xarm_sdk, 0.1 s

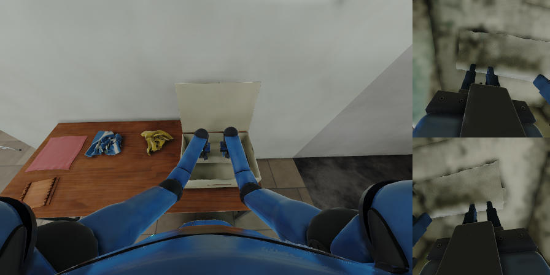R 555 -154 70, 0 0 -100, 0 -100 0, 26. L 553 2 68, 0 0 -100, -1 -100 0, 27. Base. Camera 104 -3 874, 60 -2 -80, -4 -100 0
right.set_servo_cartesian([555.0, -154.0, 70.4, 179.9, 0.1, -0.1])
right.set_gripper_position(233)
left.set_servo_cartesian([552.6, 2.1, 67.6, 179.8, -0.1, -0.3])
left.set_gripper_position(243)
base.move(0.0, 0.0, 0.0)

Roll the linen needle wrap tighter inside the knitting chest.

right.set_servo_cartesian([554.3, -154.2, 67.7, 180.0, 0.1, -0.3])
left.set_servo_cartesian([552.8, 2.0, 67.5, 179.8, -0.2, -0.3])
base.move(-0.2, -0.1, 0.0)
